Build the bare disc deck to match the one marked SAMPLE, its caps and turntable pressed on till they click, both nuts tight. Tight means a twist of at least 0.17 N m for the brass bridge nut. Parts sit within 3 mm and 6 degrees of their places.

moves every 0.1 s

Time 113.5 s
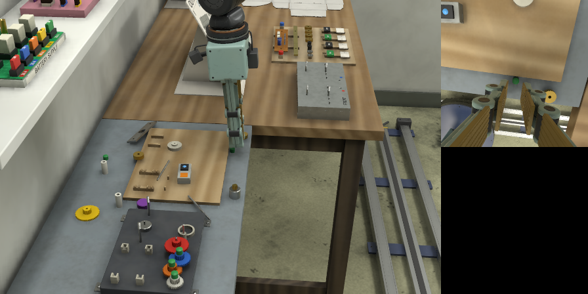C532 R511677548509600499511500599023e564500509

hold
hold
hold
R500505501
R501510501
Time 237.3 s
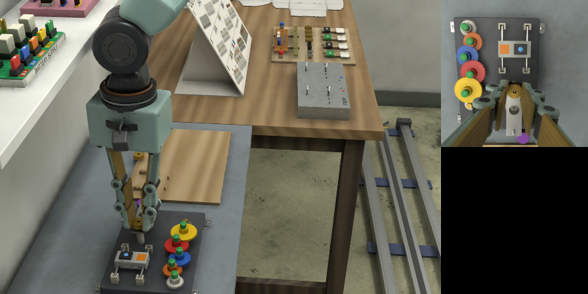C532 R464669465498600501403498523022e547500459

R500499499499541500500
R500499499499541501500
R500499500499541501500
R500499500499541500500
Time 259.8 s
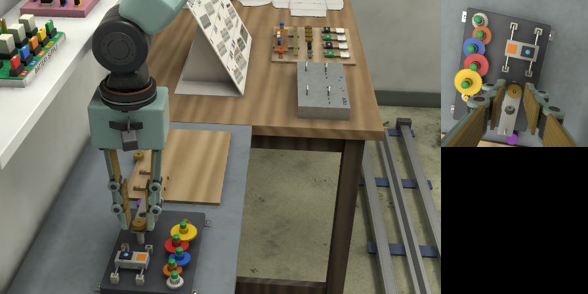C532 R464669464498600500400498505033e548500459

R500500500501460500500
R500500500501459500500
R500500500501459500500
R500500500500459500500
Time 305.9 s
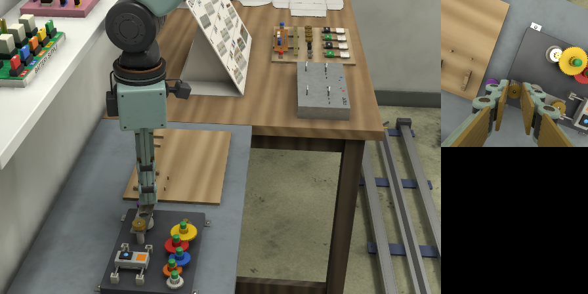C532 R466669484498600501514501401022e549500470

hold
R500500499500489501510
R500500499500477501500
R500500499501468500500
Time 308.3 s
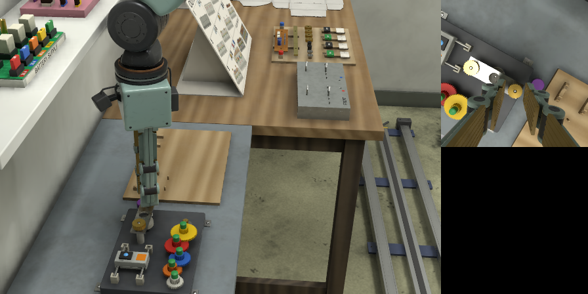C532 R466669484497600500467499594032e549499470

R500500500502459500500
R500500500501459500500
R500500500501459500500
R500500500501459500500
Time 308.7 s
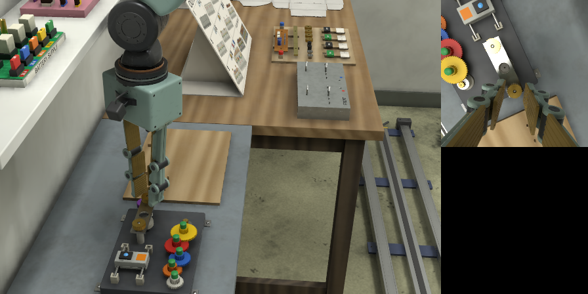C532 R466669484497600500418497558032e549499470

R500500500501459499500
R500500501501459500500
R500500500501459500500
R500499500501460500500
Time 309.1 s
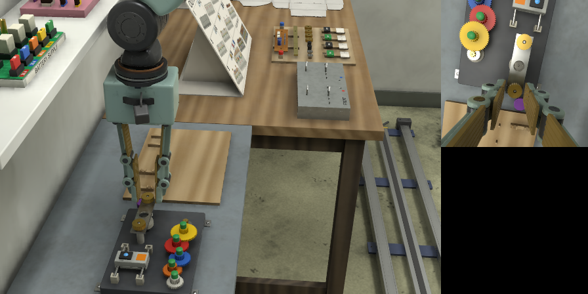C532 R466669484497600500400497506032e549500470

R500500499501460500500
R500500500501459500500
R500500500501458500500
R500500500501459500500
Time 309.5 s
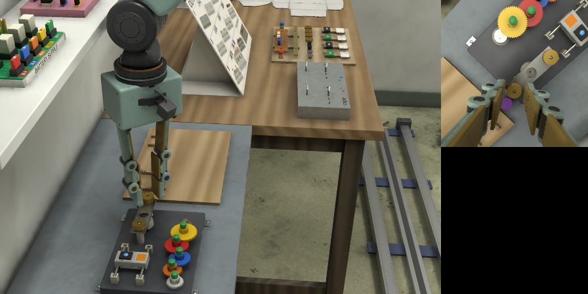C532 R466669484498600500415498447032e549500470

R500500500501462500500
R500500500501467500500
R500501500501478500480
R500500500500500500500
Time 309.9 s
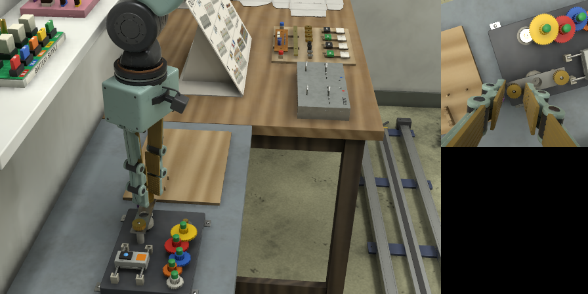C532 R466669484498600500449499414032e549500470

R500500500499520500500
R500500500499533500500
R500500500499540500500
R500500500499542500500
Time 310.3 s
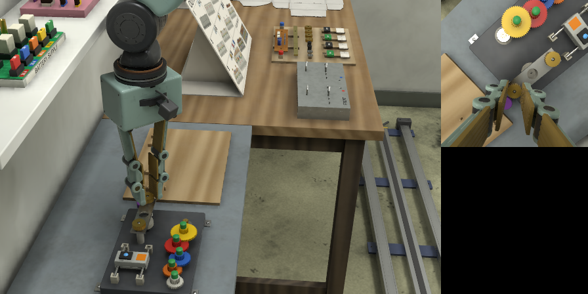C532 R466669484498600500414498449022e549500470

R500500500499542500500
R500500500499541501500
R500500500499540501500
R500500500498541501500
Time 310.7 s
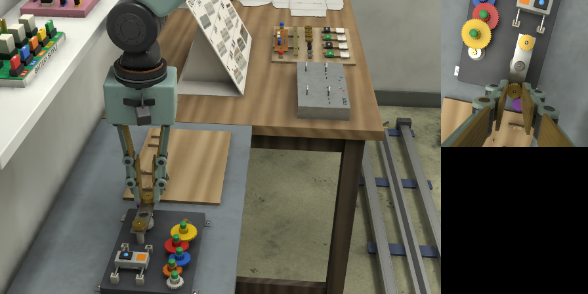C532 R466669484498600501400497509022e549500470

R500500500498541500500
R500500500499541500500
R500500500500541500500
R500500500499541500500
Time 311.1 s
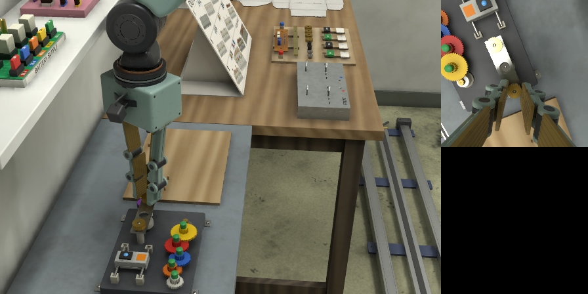C532 R466669484498600501425497566022e549500469

R500500500498541501500
R500500500498541501500
R500499500499541499500
R500499500499541499500
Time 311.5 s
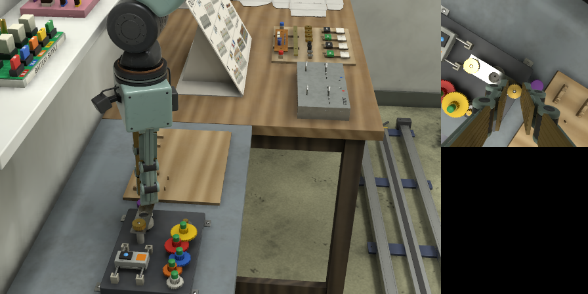C532 R466669484498600501478498597022e549500470

R500499499498541500500
R501499499498541501500
R501499500498541501500
R501500500498541500500
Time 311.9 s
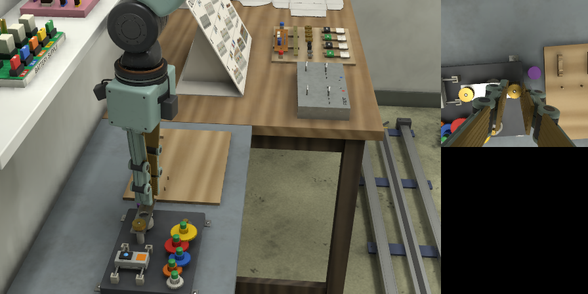C532 R466669484497600501539500592022e549499470

R500500500498541500500
R500500499498541500500
R500500499499541500500
R500500499499541501500
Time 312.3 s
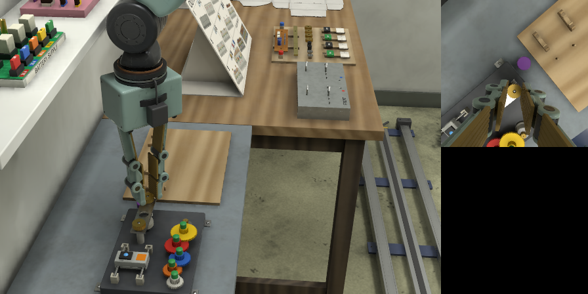C532 R466669484497600501581501559022e549500469

R500500499498541500500
R500500499498540501500
R500500499498541501500
R500499499499541501500
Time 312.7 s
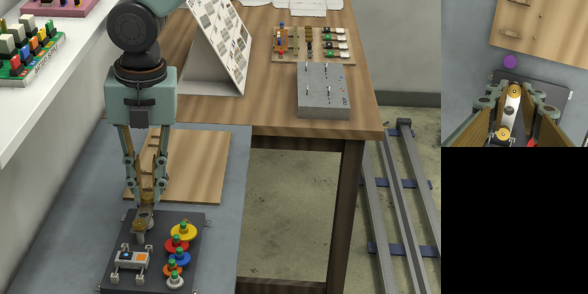C532 R466669484498600501600503492022e549500470

R500499499498541500500
R500499499498541501500
R500499499498541501500
R500499499499541500500
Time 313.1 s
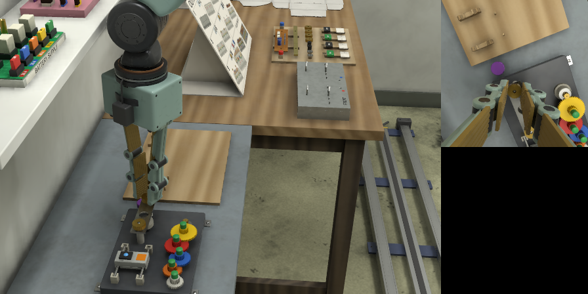C532 R466669484497600501576502436022e549500470

R500499499499541500500
R500499499498541501500
R500499499498538501500
R500499499498532500500
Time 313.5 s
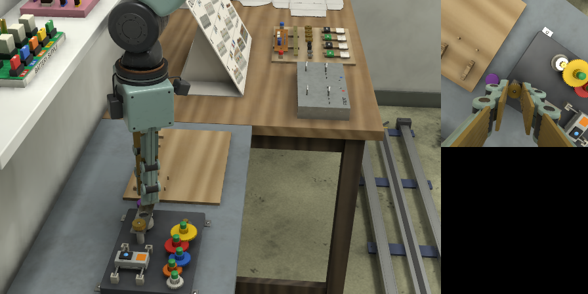C532 R466669484497600501528501404022e549499470

R500499499499522499500
R500499499499510500500
hold
hold
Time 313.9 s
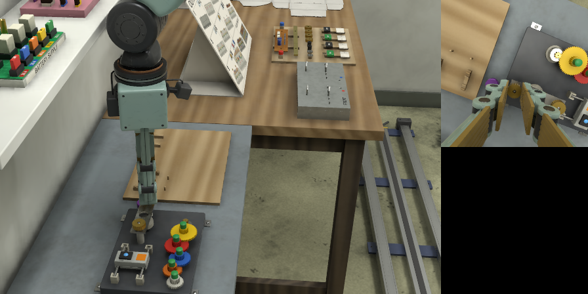C532 R466669484498600501514501401022e549500470

R500499499500489500510
R500499499500478500500
R500499499500468500500
R500499500501461500500
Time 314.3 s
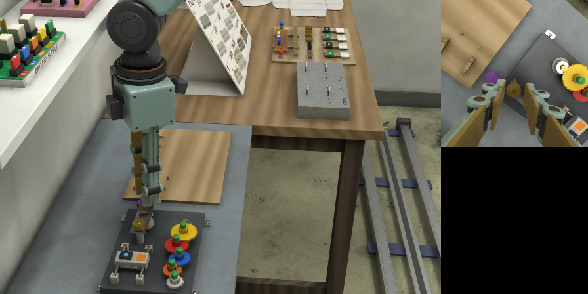C532 R466669484497600500541501409032e549500470

R500500500501459500500
R500501500501459500500
R500501500501459500500
R500500500501460500500
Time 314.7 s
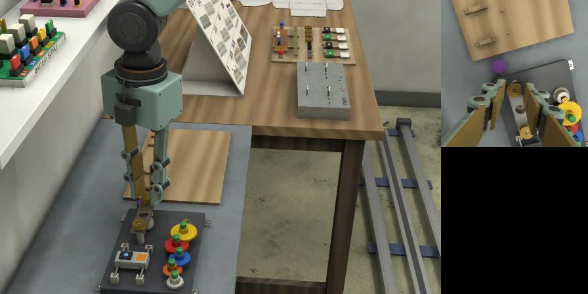C532 R466669484497600500590503457032e549500470

R500500500501460500500
R500500500501459500500
R500500500501460500500
R500500500501460500500
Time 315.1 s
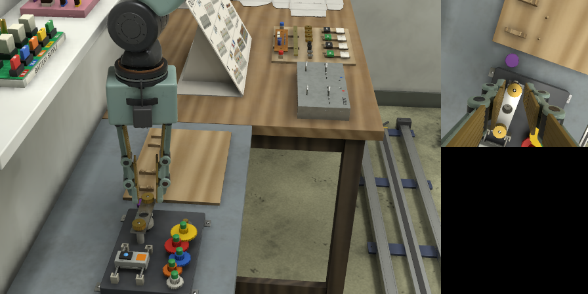C532 R466669484497600500599503516032e549499470

R500500500501460500500
R500500500502460500500
R500500500502459500500
R500500500501459500500
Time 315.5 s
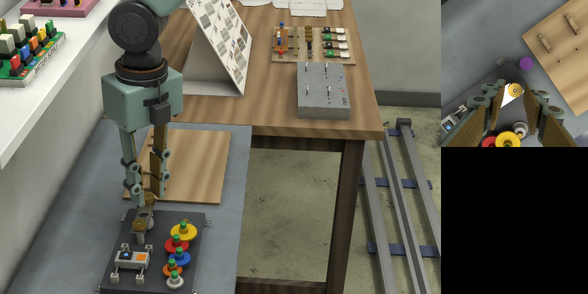C532 R466669484497600500571502570032e549499470

R500500501501460499500
R500500500501460499500
R500500499501460500500
R500500500501460500500
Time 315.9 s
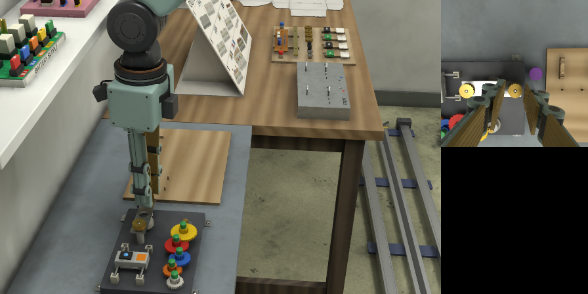C532 R466669484497600500525500597032e549500470

R500499500501460500500
R500500500501460500500
R500500500501459500500
R500500500501460500500
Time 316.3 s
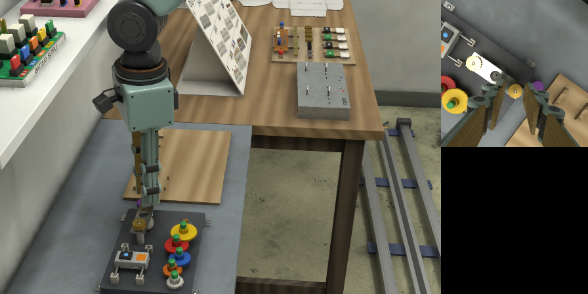C532 R466669484497600500458499591032e549500470

R500500500501460500500
R500500500501460500500
R500500501501459500500
R500500500501459500500
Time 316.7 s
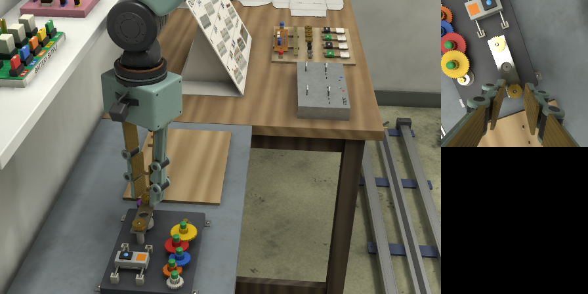C532 R466669484497600500413498549032e549500470

R500500500501460500500
R500500500502460500500
R500500500501460500500
R500500500501460500500
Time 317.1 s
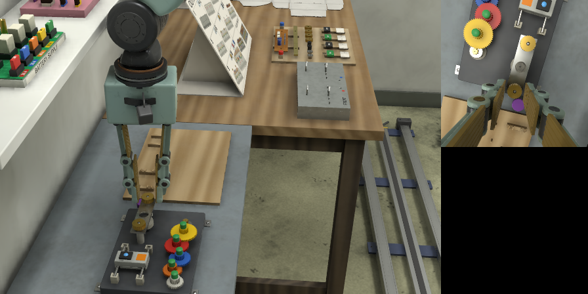C532 R466669484497600500400497491032e549500470

R500501501501459500500
R500500500501459500500
R500499500501460500500
R500500499501462500500
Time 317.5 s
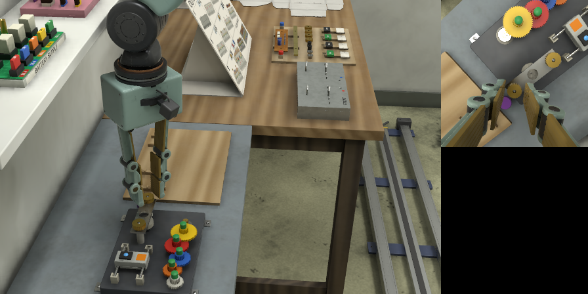C532 R466669484497600500424498435032e549500470

R500500500501468500500
R500500500501479500480
R500500500500500500500
R500500500499519500500
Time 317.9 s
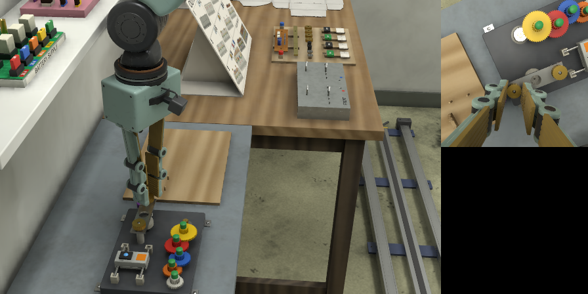C532 R466669484497600500436499423023e549500470

R500500500499533500500
R500500500499540500500
R500500500499541500500
R500500500499541501500
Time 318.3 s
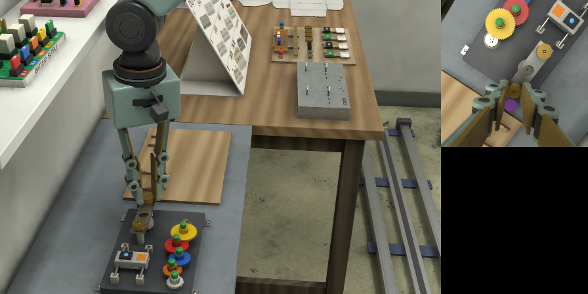C532 R466669484498600500404498471022e549500470

R500500500499541501500
R500500500499541501500
R500500500498541500500
R500500500498541500500
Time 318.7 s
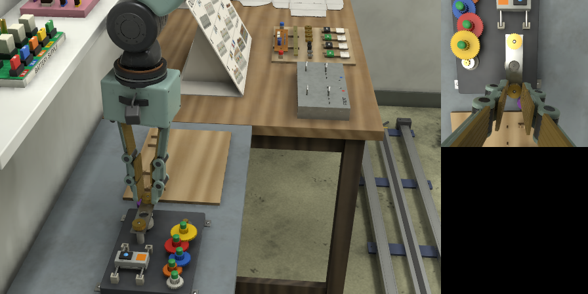C532 R466669484497600500405497532022e549500470

R500500500499541500500
R500500500499541500500
R501500500499541500500
R501500500498541500500
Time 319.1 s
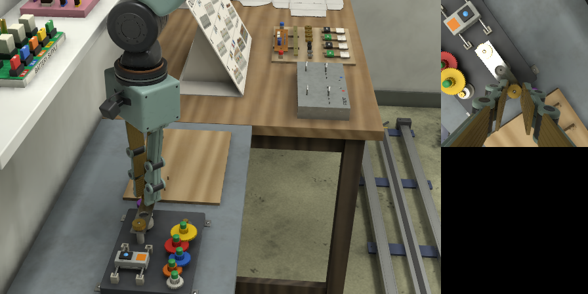C532 R466669484497600501442498581022e549499470

R501500500498541500500
R501500500499541499500
R501500500499541499500
R501500500498541500500
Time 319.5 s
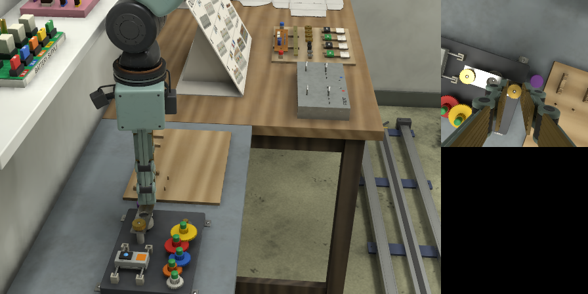C532 R466669484498600501500499600022e549500469

R501500500498541501500
R501500499498541500500
R501500499498541499500
R501500499498541500500
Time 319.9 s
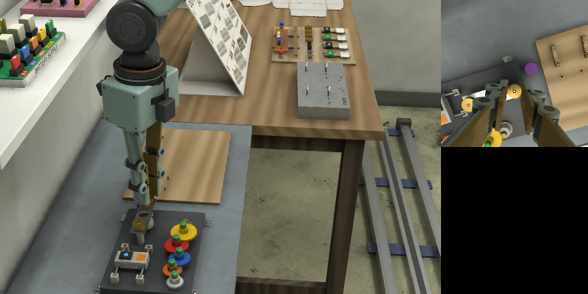C532 R466669484497600501559501581022e549500470

R501500499498541500500
R501500499498541500500
R501500499498541500500
R501500499499541500500
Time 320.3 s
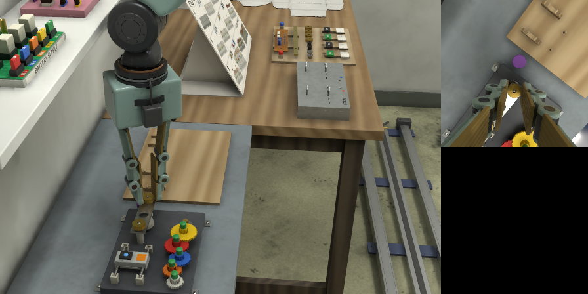C532 R466669484497600501592502539023e549500470

R500500499499539500500
R500500500499533500500
R500500500499525501500
R500500500499513500500
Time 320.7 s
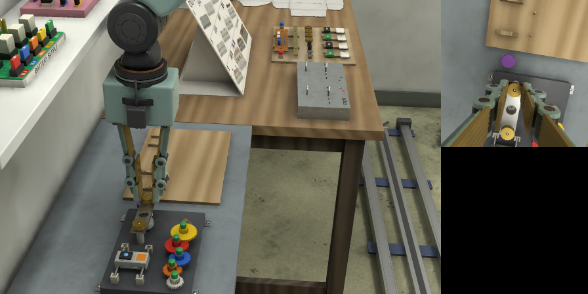C532 R466669484497600500599503489023e549499470

hold
hold
R500500501500509500500
R500500501500519500500
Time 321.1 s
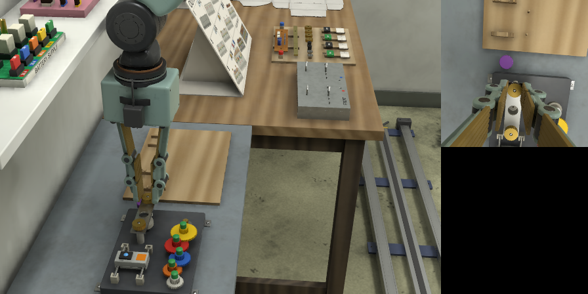C532 R466669484498600500599502483022e549500470

R500500500499529500500
R500500499499536501500
R500500500499534501500
R500500500500526500500
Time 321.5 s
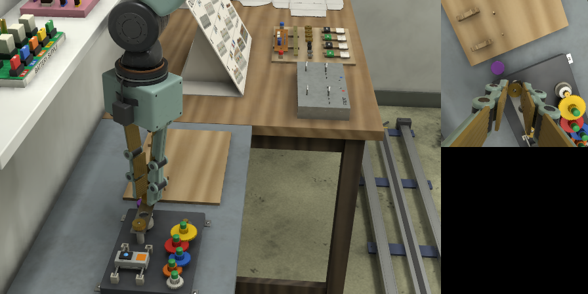C532 R466669484497600500578503437023e549499470

R500500500500515499500
hold
hold
hold
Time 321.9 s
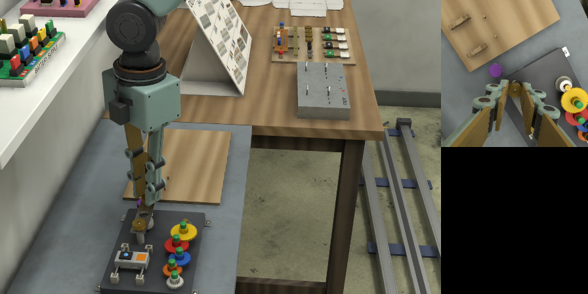C532 R466669484498600500572502430022e549500470

hold
R501500500
hold
R501501500
R501501500500500500500
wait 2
R501501500500509500500
R501501500500519500500
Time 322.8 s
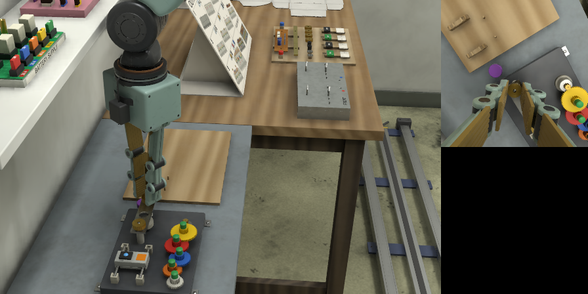C532 R466669484497600500571502429022e549500470

R500501499499530500500
R500501499499537500500
R501500500499534500500
R501500500499526500500
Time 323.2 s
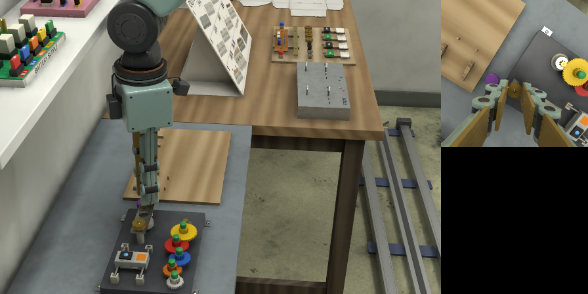C532 R466669484497600501527502404023e549500470

R500500500499515500500
hold
hold
R500500499500500500510
